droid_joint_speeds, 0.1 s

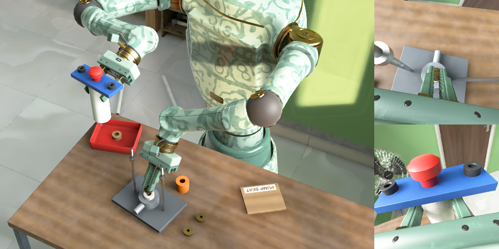R joints 93 31 -77 121 55 -108 -66, 585 -82 354, 95 6 -31, 6 -100 -1, 48. L joints 106 20 -122 100 -148 71 83, 573 92 88, 57 3 -82, 6 -100 0, 11. Torso joints 303. Base. Camera 1299 878 1394, -53 -47 -70, -67 74 1

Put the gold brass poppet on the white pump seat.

[0.00, 0.00, 0.00, 0.00, 0.00, 0.00, 0.00, 0.64, -0.03, -0.01, 0.00, -0.03, -0.01, -0.02, 0.00, 0.93, 0.000, 0.000, 0.000, 0.00]
